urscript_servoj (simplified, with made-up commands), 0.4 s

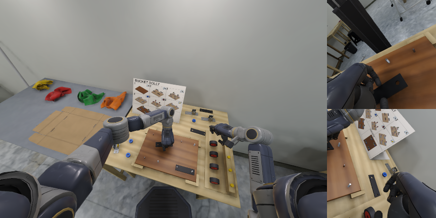R joints 99 24 -79 108 47 -80 -34, 410 -308 160, 0 1 -100, 91 43 0, 27, tips 16 18 107, 16 76 107, 6 44 74, -10 40 66, -22 39 59. L joints -9 60 -85 34 94 -95 -137, 411 -7 54, 0 2 -100, 100 2 0, 16, tips 17 -25 107, 18 -67 108, 6 -45 64, -10 -42 57, -22 -42 51. Torso joints 699. Base. Head 0 49. Camera 112 -2 758, 66 0 -75, 0 -100 0
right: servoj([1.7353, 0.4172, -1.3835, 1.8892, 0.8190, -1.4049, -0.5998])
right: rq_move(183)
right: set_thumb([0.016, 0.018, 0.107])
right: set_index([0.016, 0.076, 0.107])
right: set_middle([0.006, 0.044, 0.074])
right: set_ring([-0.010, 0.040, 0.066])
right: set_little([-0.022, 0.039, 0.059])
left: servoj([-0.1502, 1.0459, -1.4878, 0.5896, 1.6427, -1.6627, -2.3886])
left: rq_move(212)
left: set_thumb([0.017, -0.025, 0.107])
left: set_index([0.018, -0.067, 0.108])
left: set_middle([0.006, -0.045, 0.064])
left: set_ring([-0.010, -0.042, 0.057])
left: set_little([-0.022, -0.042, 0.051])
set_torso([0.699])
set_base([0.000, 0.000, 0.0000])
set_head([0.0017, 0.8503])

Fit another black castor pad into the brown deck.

right: servoj([1.7363, 0.4165, -1.3842, 1.8883, 0.8186, -1.4042, -0.6009])
right: rq_move(182)
right: set_little([-0.021, 0.039, 0.059])
left: servoj([-0.0870, 1.0193, -1.4149, 0.6567, 1.6612, -1.5697, -2.1257])
left: rq_move(253)
left: set_thumb([0.018, -0.037, 0.102])
left: set_index([0.020, -0.055, 0.103])
left: set_middle([0.006, -0.045, 0.063])
left: set_ring([-0.010, -0.043, 0.057])
set_base([0.000, 0.000, 0.0002])
set_head([0.0000, 0.8489])
